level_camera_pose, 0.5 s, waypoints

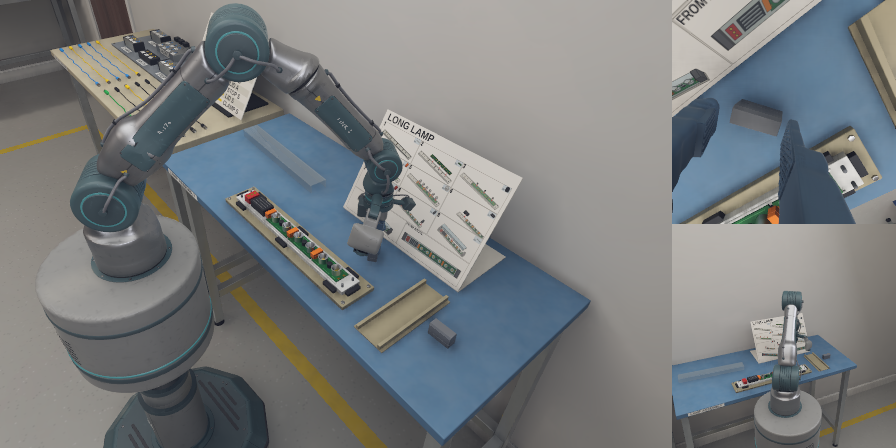R 102 797 874, -1 100 0, -20 0 -98, 65. Base. Camera 853, 1 64 77, 100 -1 0
R526699469499600500480500402065 B500500500

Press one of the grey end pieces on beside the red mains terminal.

R525701469499600500478500402065
